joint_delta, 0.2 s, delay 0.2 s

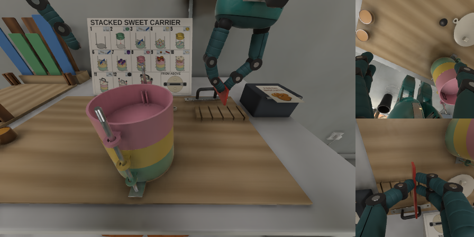R joints 96 53 -81 108 97 -77 -15, 424 -92 148, 1 8 -100, 1 100 8, 0, tips 0 -8 145, 12 8 146, -12 8 147. L joints 83 75 -58 115 -80 96 -5, 404 248 217, 0 0 -100, 43 -90 0, 126, tips 0 75 145, 12 -74 146, -12 -74 147. Torso joints 483. Base. Head 0 37. Camera 195 0 232, 80 0 -60, 0 -100 0

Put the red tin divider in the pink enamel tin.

R585399540513556458641501t500512494i500491497m500490496 L500501501501500500500499t500500500i500500500m500500500 B500500500
